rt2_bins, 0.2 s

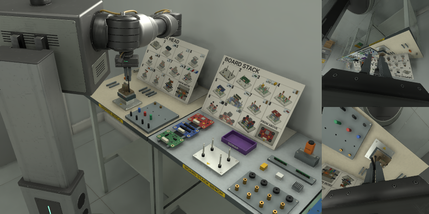R 487 -107 1020, 0 0 -100, -23 97 0, 4. L 398 308 1107, 0 -71 -71, 100 0 0, 22. Base. Camera -860 -622 1774, 81 21 -54, 24 -97 -1

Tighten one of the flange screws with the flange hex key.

0 129 128 132 129 129 139 255 128 128 128 128 128 128 205 128 128 128
